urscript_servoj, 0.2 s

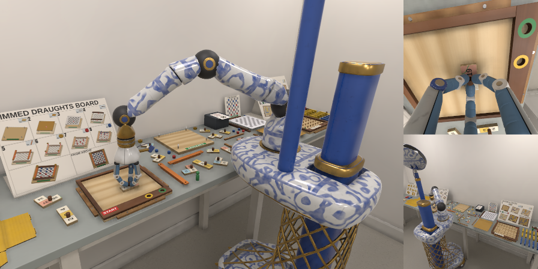R joints -56 60 9 69 -10 53 -75, 343 512 32, -1 0 -100, -79 62 1, 7, tips 0 -12 146, 9 5 146, -11 6 146. Torso joints 552. Base. Camera -431 859 542, 69 -62 -36, -66 -75 3
servoj([-0.9722, 1.0400, 0.1648, 1.1985, -0.1717, 0.9191, -1.3161])
rq_move(242)
set_thumb([0.000, -0.012, 0.146])
set_index([0.009, 0.005, 0.146])
set_middle([-0.011, 0.006, 0.146])
set_torso([0.552])
set_base([0.000, 0.000, 0.0000])

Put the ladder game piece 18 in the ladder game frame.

servoj([-0.9721, 1.0410, 0.1648, 1.1984, -0.1717, 0.9185, -1.3163])
rq_move(233)
set_thumb([0.000, -0.015, 0.146])
set_index([0.011, 0.006, 0.146])
set_middle([-0.013, 0.007, 0.146])
